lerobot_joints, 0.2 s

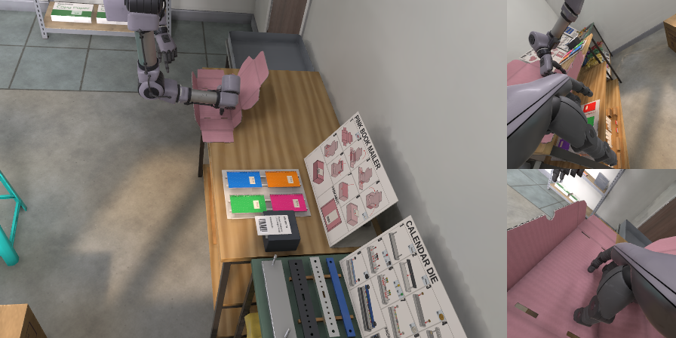R joints -3 -6 84 -148 81 86, 344 -31 817, 0 -1 -100, 3 100 -1, 45, tips 15 5 124, 24 87 126, 5 43 74, -11 40 66, -27 38 60. L joints -51 35 98 -82 45 66, 115 248 834, 6 -16 -98, -34 93 -17, 70, tips 19 10 124, 26 -105 124, 5 -44 75, -11 -40 70, -27 -38 61. Torso joints 578. Base. Camera 60 -1477 2039, 22 64 -73, 97 -17 14
{"right_j1.pos": -3.5, "right_j2.pos": -5.5, "right_j3.pos": 83.7, "right_j4.pos": -148.4, "right_j5.pos": 80.8, "right_j6.pos": 86.1, "right_grip.pos": 47, "right_thumb_x.pos": 15.5, "right_thumb_y.pos": 5.1, "right_thumb_z.pos": 124.3, "right_index_x.pos": 24.2, "right_index_y.pos": 87.1, "right_index_z.pos": 125.7, "right_middle_x.pos": 5.0, "right_middle_y.pos": 43.5, "right_middle_z.pos": 74.3, "right_ring_x.pos": -11.3, "right_ring_y.pos": 40.1, "right_ring_z.pos": 65.9, "right_little_x.pos": -27.0, "right_little_y.pos": 37.6, "right_little_z.pos": 59.6, "left_j1.pos": -51.1, "left_j2.pos": 34.6, "left_j3.pos": 98.5, "left_j4.pos": -82.4, "left_j5.pos": 44.7, "left_j6.pos": 66.0, "left_grip.pos": 73, "left_thumb_x.pos": 19.2, "left_thumb_y.pos": 10.4, "left_thumb_z.pos": 123.7, "left_index_x.pos": 25.9, "left_index_y.pos": -105.0, "left_index_z.pos": 124.3, "left_middle_x.pos": 5.0, "left_middle_y.pos": -43.6, "left_middle_z.pos": 75.0, "left_ring_x.pos": -11.2, "left_ring_y.pos": -39.7, "left_ring_z.pos": 69.6, "left_little_x.pos": -27.0, "left_little_y.pos": -37.6, "left_little_z.pos": 61.1, "t1.pos": 578.5, "forward.pos": 0.0, "left.pos": 0.0, "turn_left.pos": 0.0}

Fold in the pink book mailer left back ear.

{"right_j1.pos": -4.0, "right_j2.pos": -6.2, "right_j3.pos": 83.3, "right_j4.pos": -151.1, "right_j5.pos": 79.9, "right_j6.pos": 86.0, "right_grip.pos": 49, "right_thumb_x.pos": 15.6, "right_thumb_y.pos": 5.0, "right_thumb_z.pos": 124.3, "right_index_x.pos": 24.2, "right_index_y.pos": 91.0, "right_index_z.pos": 125.6, "right_middle_x.pos": 5.0, "right_middle_y.pos": 42.8, "right_middle_z.pos": 74.3, "right_ring_x.pos": -11.3, "right_ring_y.pos": 40.0, "right_ring_z.pos": 65.2, "right_little_x.pos": -27.1, "right_little_y.pos": 36.9, "right_little_z.pos": 59.6, "left_j1.pos": -49.9, "left_j2.pos": 35.8, "left_j3.pos": 98.6, "left_j4.pos": -82.9, "left_j5.pos": 45.3, "left_j6.pos": 68.5, "left_grip.pos": 75, "left_thumb_x.pos": 15.3, "left_thumb_y.pos": 12.7, "left_thumb_z.pos": 122.8, "left_index_x.pos": 26.1, "left_index_y.pos": -105.1, "left_index_z.pos": 125.2, "left_middle_x.pos": 5.0, "left_middle_y.pos": -43.5, "left_middle_z.pos": 73.9, "left_ring_x.pos": -11.2, "left_ring_y.pos": -40.1, "left_ring_z.pos": 65.9, "left_little_x.pos": -26.9, "left_little_y.pos": -37.5, "left_little_z.pos": 59.8, "t1.pos": 577.7, "forward.pos": 0.0, "left.pos": 0.1, "turn_left.pos": 0.0}
